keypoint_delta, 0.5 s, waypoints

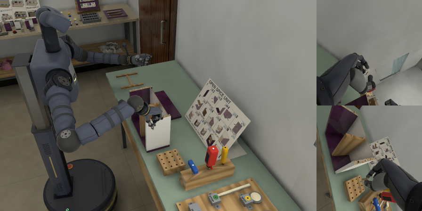R -17 965 1048, 18 98 -11, 52 0 85, 0, tips 15 35 125, 16 56 126, 6 43 73, -10 40 65, -21 39 59. L -76 910 1600, 29 -33 -90, -94 5 -32, 11, tips 18 -29 106, 18 -66 108, 6 -43 74, -9 -40 66, -22 -40 59. Base. Camera 2086, 0 63 78, 100 -1 0

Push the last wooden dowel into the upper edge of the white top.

R479482561499500501499500501t500502500i501497500m500500500r500500500l500500500 L500500500505500502497501499t500500500i500501500m500500500r500500500l500500499 B500500500
